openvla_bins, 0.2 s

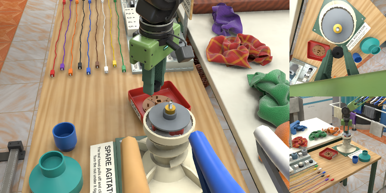R 19 -17 709, -1 77 64, -57 51 -64, 29. Camera 665, 1 -77 -64

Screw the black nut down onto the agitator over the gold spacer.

137 127 114 129 84 89 59
